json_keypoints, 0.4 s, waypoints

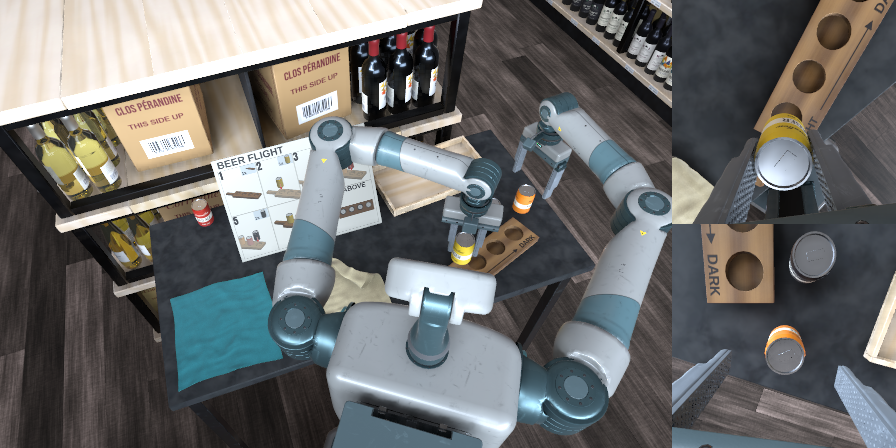R 769 -192 126, 0 0 -100, 69 72 0, 110. L 465 -38 159, 0 0 -100, 2 -100 0, 50. Base. Camera -277 -1 1205, 56 23 -80, 29 -95 -7
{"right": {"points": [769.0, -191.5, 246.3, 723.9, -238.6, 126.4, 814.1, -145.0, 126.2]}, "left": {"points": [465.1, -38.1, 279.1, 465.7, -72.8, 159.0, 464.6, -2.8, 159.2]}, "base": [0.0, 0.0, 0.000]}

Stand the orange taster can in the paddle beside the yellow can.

{"right": {"points": [765.7, -187.0, 201.6, 720.6, -234.1, 81.7, 810.8, -140.4, 81.5]}, "left": {"points": [460.5, -41.5, 234.8, 461.1, -73.9, 114.7, 460.0, -8.3, 114.9]}}
